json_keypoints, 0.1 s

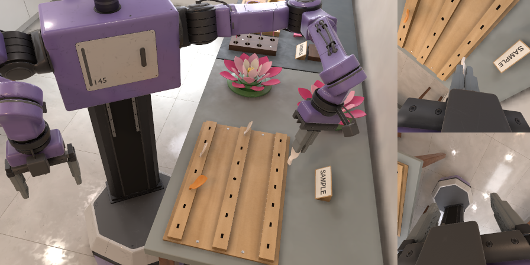R 421 -212 234, 0 0 -100, 0 -100 0, 94. L 468 361 186, -2 -26 -97, 11 96 -26, 5. Base. Camera 958 -93 840, -66 25 -70, 35 94 1
{"right": {"points": [420.8, -212.0, 353.8, 420.8, -154.9, 233.8, 420.7, -268.9, 233.8]}, "left": {"points": [471.2, 391.8, 302.2, 469.8, 373.2, 183.0, 466.9, 348.8, 189.5]}, "base": [0.0, 0.0, 0.000]}

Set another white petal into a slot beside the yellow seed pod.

{"right": {"points": [421.0, -212.4, 353.6, 421.0, -155.4, 233.6, 421.0, -269.4, 233.6]}, "left": {"points": [423.8, 424.9, 303.5, 431.9, 406.8, 184.7, 439.5, 389.0, 189.7]}}
